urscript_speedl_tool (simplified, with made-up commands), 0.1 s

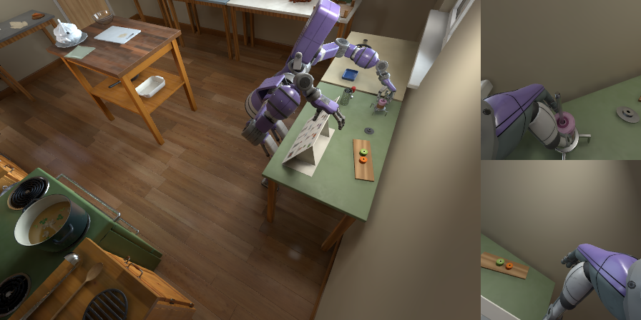R 327 736 718, 15 98 -9, 85 -17 -50, 96, tips 15 -12 123, 21 106 124, 4 106 125, -13 107 122. L 861 1054 1183, -25 90 -36, -82 0 57, 25, tips 15 -18 125, 15 -74 126, 6 -44 67, -10 -42 59. Base. Camera 1119, -7 81 58, 100 8 0

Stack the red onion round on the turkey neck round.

right: speedl(in_tool([0.000, 0.000, 0.000, 0.00, 0.00, 0.00]), a=5)
right: rq_move(0)
right: set_thumb([0.000, 0.000, 0.000])
right: set_index([0.000, 0.000, 0.000])
right: set_middle([0.000, 0.000, 0.000])
right: set_ring([0.000, 0.000, 0.000])
left: speedl(in_tool([0.000, 0.000, 0.000, 0.00, 0.00, 0.00]), a=5)
left: rq_move(227)
left: set_thumb([0.008, 0.014, 0.011])
left: set_index([-0.003, -0.018, 0.004])
left: set_middle([0.000, 0.000, 0.000])
left: set_ring([0.000, 0.000, 0.000])
set_base([0.000, 0.000, 0.00])
